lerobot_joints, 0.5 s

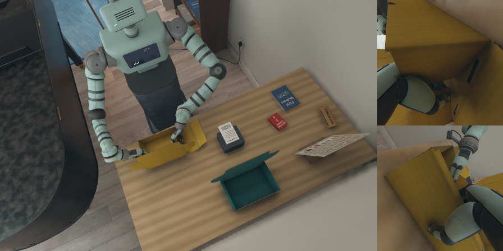R joints 36 32 -7 78 109 -96 -56, 550 -210 30, 27 20 -94, -5 98 20, 9, tips 13 29 102, 17 51 104, 4 51 104. L joints 71 38 -83 94 30 -40 18, 562 8 20, 67 9 -74, -11 99 3, 0, tips 14 -37 101, 17 -48 104, 4 -47 103. Torso joints 222. Base. Camera 1002 30 1250, -40 5 -92, 36 93 -11
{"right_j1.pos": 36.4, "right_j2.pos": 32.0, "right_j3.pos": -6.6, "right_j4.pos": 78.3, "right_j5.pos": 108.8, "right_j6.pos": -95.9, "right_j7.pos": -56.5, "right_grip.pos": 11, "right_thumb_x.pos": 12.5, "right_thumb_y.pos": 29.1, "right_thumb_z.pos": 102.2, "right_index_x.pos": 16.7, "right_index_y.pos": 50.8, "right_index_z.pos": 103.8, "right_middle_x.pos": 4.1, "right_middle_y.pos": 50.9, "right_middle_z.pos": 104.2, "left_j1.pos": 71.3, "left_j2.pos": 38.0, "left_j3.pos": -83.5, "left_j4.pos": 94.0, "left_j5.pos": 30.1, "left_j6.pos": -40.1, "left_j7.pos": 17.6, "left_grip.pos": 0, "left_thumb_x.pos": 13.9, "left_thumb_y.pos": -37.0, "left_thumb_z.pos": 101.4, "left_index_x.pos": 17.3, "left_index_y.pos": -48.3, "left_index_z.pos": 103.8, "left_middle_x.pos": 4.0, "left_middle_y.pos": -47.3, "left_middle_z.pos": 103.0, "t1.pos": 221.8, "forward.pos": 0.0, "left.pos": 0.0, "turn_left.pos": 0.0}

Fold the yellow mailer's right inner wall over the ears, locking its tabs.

{"right_j1.pos": 36.5, "right_j2.pos": 31.8, "right_j3.pos": -6.6, "right_j4.pos": 77.9, "right_j5.pos": 108.8, "right_j6.pos": -95.9, "right_j7.pos": -56.7, "right_grip.pos": 0, "right_thumb_x.pos": 16.6, "right_thumb_y.pos": 49.3, "right_thumb_z.pos": 94.1, "right_index_x.pos": 17.0, "right_index_y.pos": 36.0, "right_index_z.pos": 97.7, "right_middle_x.pos": 4.2, "right_middle_y.pos": 44.3, "right_middle_z.pos": 101.0, "left_j1.pos": 71.2, "left_j2.pos": 38.0, "left_j3.pos": -83.5, "left_j4.pos": 93.8, "left_j5.pos": 29.9, "left_j6.pos": -39.9, "left_j7.pos": 17.5, "left_grip.pos": 0, "left_thumb_x.pos": 13.7, "left_thumb_y.pos": -47.3, "left_thumb_z.pos": 97.0, "left_index_x.pos": 16.9, "left_index_y.pos": -39.6, "left_index_z.pos": 100.5, "left_middle_x.pos": 3.8, "left_middle_y.pos": -45.3, "left_middle_z.pos": 101.9, "t1.pos": 221.7, "forward.pos": 0.0, "left.pos": 0.1, "turn_left.pos": 0.0}
